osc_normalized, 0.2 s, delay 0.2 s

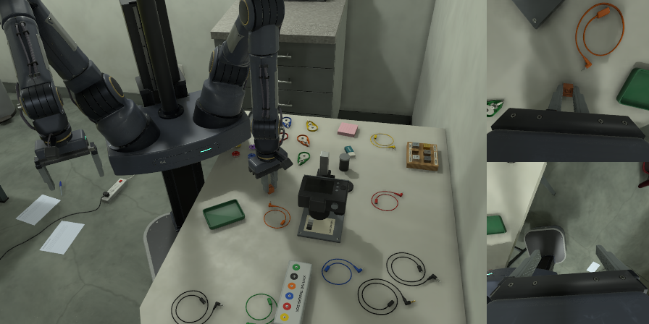R 329 -301 250, 0 0 -100, 0 -100 0, 110. L 333 211 25, 0 0 -100, 19 -98 0, 19. Base. Camera 1238 -120 923, -74 21 -64, 33 94 -8

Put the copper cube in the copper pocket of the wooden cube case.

[0.000, 0.000, 0.000, 0.000, 0.000, 0.000, -1.00, 0.010, 0.073, 0.183, 0.001, -0.002, 0.088, 1.00, 0.000, 0.000, 0.000]
